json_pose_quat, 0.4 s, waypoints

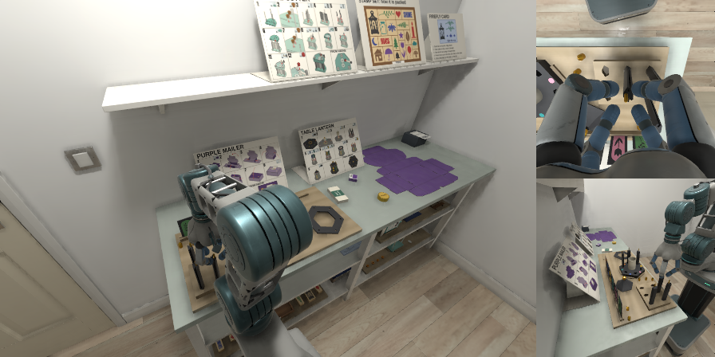R 432 -30 175, 0 0 -100, 84 54 0, 32, tips 0 -25 157, 25 0 157, 0 25 157, -25 0 157. Base. Camera 7 108 752, 63 -52 -58, -64 -77 0
{"arm": {"position": [0.432, -0.030, 0.175], "rotation": [0.001, 0.479, 0.878, -0.002], "gripper": 0.032, "thumb": [0.000, -0.025, 0.157], "index": [0.025, 0.000, 0.157], "middle": [0.000, 0.025, 0.157], "ring": [-0.025, 0.000, 0.157]}, "base": [0.000, 0.000, 0.000]}

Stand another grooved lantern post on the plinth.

{"arm": {"position": [0.432, -0.026, 0.145], "rotation": [-0.002, 0.476, 0.880, -0.001]}}
